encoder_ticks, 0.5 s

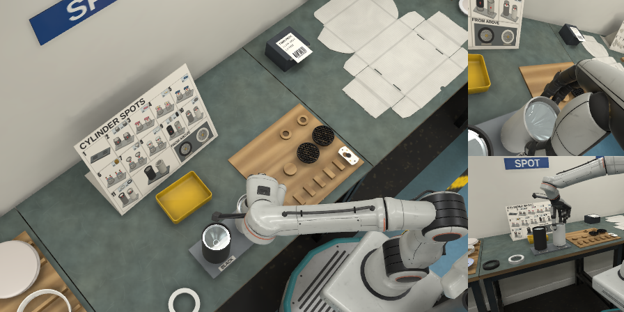R joints -41 -1 104 -68 101 74, 486 191 145, 1 1 -100, 53 -85 0, 77, tips 23 17 177, 34 115 178, 9 114 177, -14 61 79, -31 59 72. Torso joints 323. Base. Camera 214 678 1566, 26 -36 -89, -76 -65 4
1582,2037,3231,1270,3203,2888,77,23,17,177,34,115,178,9,114,177,-14,61,79,-31,59,72,323,0,0,2048

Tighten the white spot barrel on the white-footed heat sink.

1611,2188,3052,1188,3539,2986,64,23,18,177,34,115,178,9,114,177,-15,61,79,-31,59,72,323,0,0,2048
